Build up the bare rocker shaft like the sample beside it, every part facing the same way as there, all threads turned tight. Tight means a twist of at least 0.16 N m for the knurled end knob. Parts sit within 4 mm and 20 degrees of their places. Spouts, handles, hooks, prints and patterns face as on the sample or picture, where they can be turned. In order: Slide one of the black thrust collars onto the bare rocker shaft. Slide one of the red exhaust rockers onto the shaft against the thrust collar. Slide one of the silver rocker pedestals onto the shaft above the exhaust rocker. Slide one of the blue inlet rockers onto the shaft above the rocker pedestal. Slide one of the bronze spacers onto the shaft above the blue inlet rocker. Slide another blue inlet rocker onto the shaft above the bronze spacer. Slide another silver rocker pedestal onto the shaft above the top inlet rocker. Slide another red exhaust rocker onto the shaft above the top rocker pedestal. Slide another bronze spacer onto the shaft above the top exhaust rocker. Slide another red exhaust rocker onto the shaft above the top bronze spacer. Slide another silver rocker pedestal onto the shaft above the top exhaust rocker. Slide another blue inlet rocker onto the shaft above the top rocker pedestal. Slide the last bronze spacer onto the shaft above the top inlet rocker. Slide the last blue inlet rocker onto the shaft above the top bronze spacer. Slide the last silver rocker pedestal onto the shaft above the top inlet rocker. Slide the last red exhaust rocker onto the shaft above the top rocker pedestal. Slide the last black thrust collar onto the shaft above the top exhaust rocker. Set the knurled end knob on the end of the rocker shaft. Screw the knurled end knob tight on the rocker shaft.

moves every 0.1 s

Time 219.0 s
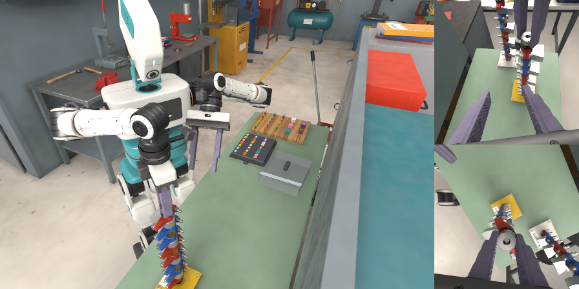C536 R465635360500600500535500406029e401589394 L488628390487576437402501520056e543611481

R500500500500553500500
R500500500500553500500
R500500500500553500500e500494503
R501500500500553500500
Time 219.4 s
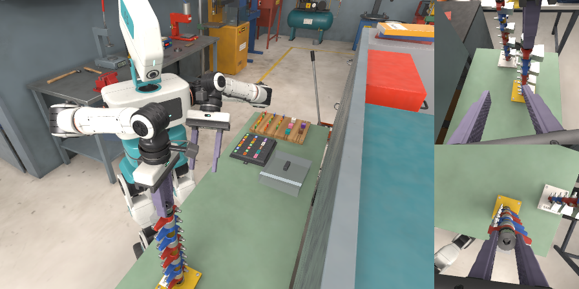C536 R465635360500600500458500409029e401587395 L488628390487576437402501520056e543611481

R501500500500553500500
R500500499500554500500
R500500499500554500500
R500500499500553500500e501494504
